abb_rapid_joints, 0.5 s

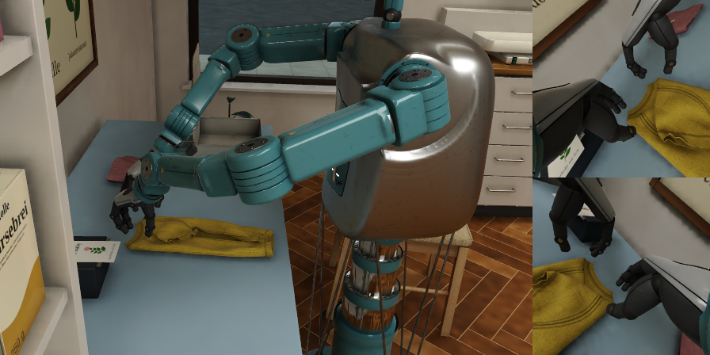R joints 90 20 -120 76 56 -29 69, 581 -63 56, -4 13 -99, 95 32 0, 39, tips 15 20 124, 21 74 125, 4 74 125. L joints 77 23 -97 72 63 -36 37, 581 56 58, -7 -12 -99, -89 46 0, 39, tips 15 -20 124, 21 -74 125, 4 -74 125. Torso joints 357. Base. Camera 372 1104 710, -7 -90 -44, -100 5 5
T_ROB_R: MoveAbsJ [89.5,19.5,-119.9,75.9,55.7,-28.8,69.2], vmax, fine, tool0;
T_ROB_R: g_MoveTo 39.2;
T_ROB_R: Set_thumb [14.9,19.9,124.5];
T_ROB_R: Set_index [21.3,74.0,125.3];
T_ROB_R: Set_middle [4.0,74.1,125.4];
T_ROB_L: MoveAbsJ [77.1,22.8,-97.4,72.2,62.5,-36.0,37.1], vmax, fine, tool0;
T_ROB_L: g_MoveTo 39.0;
T_ROB_L: Set_thumb [15.1,-20.0,124.2];
T_ROB_L: Set_index [21.2,-73.9,125.4];
T_ROB_L: Set_middle [4.1,-74.1,125.4];
Set_torso [357.0];
Set_base [0.0,0.0,0.0];

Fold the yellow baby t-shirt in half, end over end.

T_ROB_R: MoveAbsJ [86.7,17.9,-118.5,72.7,52.8,-29.8,72.8], vmax, fine, tool0;
T_ROB_R: Set_thumb [15.1,20.1,124.5];
T_ROB_R: Set_index [21.3,74.1,125.3];
T_ROB_R: Set_middle [4.1,74.2,125.4];
T_ROB_L: MoveAbsJ [75.0,18.2,-96.8,64.6,61.6,-34.4,37.9], vmax, fine, tool0;
T_ROB_L: Set_thumb [15.2,-19.4,124.2];
T_ROB_L: Set_index [21.2,-73.7,125.3];
T_ROB_L: Set_middle [4.2,-74.1,125.4];
